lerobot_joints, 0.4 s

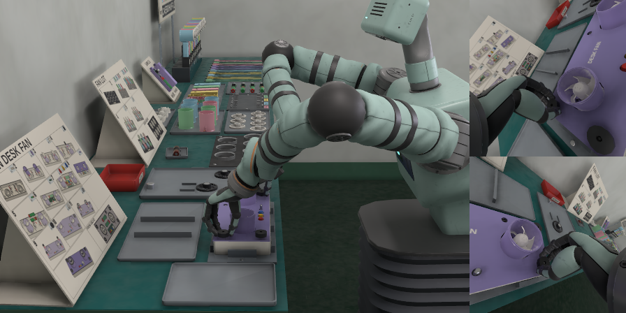R joints 115 45 -99 126 -147 119 -70, 445 -106 54, 0 0 -100, 70 -71 0, 15, tips 11 25 105, 21 50 106, 4 54 105. L joints 119 70 -115 122 67 -45 85, 526 146 55, 0 0 -100, -91 42 0, 15, tips 17 -25 104, 21 -54 105, 5 -53 105. Torso joints 152. Base. Camera 454 1460 618, 3 -96 -29, -100 -3 -1
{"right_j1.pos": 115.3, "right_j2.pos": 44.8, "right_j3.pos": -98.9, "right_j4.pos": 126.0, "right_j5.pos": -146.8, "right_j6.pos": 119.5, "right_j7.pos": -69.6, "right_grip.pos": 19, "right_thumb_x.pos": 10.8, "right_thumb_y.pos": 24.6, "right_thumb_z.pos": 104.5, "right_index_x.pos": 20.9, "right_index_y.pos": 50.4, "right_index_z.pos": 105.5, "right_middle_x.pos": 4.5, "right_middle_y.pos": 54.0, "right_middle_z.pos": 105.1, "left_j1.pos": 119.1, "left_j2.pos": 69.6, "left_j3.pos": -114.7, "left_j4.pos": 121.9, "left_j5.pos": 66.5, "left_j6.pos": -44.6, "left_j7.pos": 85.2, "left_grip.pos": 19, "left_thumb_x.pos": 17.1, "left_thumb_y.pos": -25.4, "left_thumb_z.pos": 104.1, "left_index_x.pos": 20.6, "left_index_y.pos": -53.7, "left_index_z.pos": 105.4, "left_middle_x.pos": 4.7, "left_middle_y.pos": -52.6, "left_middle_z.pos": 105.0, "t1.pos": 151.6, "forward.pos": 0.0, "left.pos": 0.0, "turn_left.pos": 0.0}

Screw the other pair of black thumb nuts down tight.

{"right_j1.pos": 115.5, "right_j2.pos": 44.9, "right_j3.pos": -98.8, "right_j4.pos": 126.1, "right_j5.pos": -146.6, "right_j6.pos": 119.8, "right_j7.pos": -69.5, "right_grip.pos": 0, "right_thumb_x.pos": 24.5, "right_thumb_y.pos": 51.0, "right_thumb_z.pos": 94.1, "right_index_x.pos": 17.3, "right_index_y.pos": 37.1, "right_index_z.pos": 100.4, "right_middle_x.pos": 4.6, "right_middle_y.pos": 41.5, "right_middle_z.pos": 99.5, "left_j1.pos": 121.4, "left_j2.pos": 70.3, "left_j3.pos": -118.3, "left_j4.pos": 119.9, "left_j5.pos": 69.6, "left_j6.pos": -34.6, "left_j7.pos": 68.9, "left_grip.pos": 1, "left_thumb_x.pos": 6.4, "left_thumb_y.pos": -46.5, "left_thumb_z.pos": 95.0, "left_index_x.pos": 18.1, "left_index_y.pos": -41.4, "left_index_z.pos": 101.3, "left_middle_x.pos": 5.0, "left_middle_y.pos": -43.3, "left_middle_z.pos": 100.9, "t1.pos": 151.1, "forward.pos": 0.1, "left.pos": 0.1, "turn_left.pos": 0.0}
